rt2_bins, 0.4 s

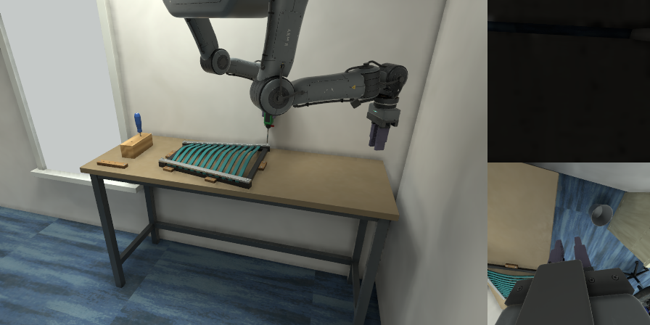R 300 -392 286, 0 0 -100, -61 -79 0, 23. L 534 252 200, 1 4 -100, 36 -93 -3, 47. Base. Camera -630 -729 641, 64 64 -42, 71 -71 0

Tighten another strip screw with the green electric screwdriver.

0 128 128 128 128 128 128 191 128 128 127 128 128 128 155 128 128 128
